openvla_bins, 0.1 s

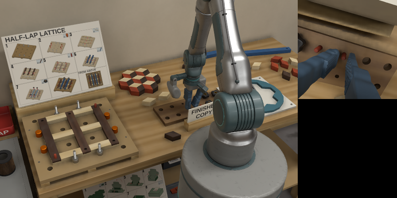R 177 32 1659, -3 80 60, -90 24 -36, 18. Base. Camera 1077, 2 -80 -60

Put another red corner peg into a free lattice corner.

128 131 131 128 128 128 51 128 128 128
